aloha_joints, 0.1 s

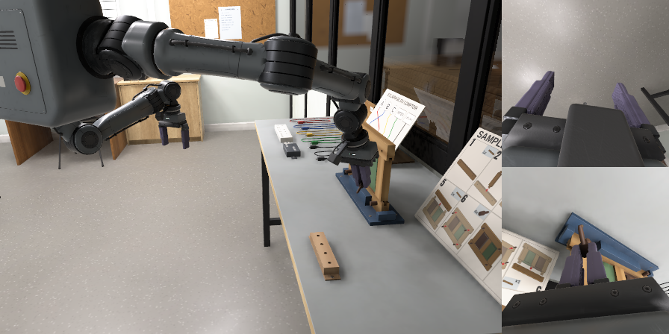R joints 43 84 -60 83 -56 -10 97, 442 -650 129, 28 -14 -95, 20 98 -9, 12. L joints 23 -9 -9 87 -14 -111 25, 533 102 112, 0 0 -100, 0 -100 0, 94. Torso joints 495. Base. Camera -568 -884 578, 80 47 -37, 50 -87 -4
[0.393, -0.165, -0.162, 1.517, -0.243, -1.943, 0.440, 1.00, 0.751, 1.474, -1.040, 1.454, -0.984, -0.168, 1.687, 0.12, 0.495, 0.000, 0.000, 0.000]

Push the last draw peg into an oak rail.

[0.393, -0.165, -0.162, 1.517, -0.243, -1.943, 0.441, 1.00, 0.750, 1.516, -1.037, 1.487, -0.954, -0.095, 1.408, 0.00, 0.495, 0.000, 0.000, 0.000]
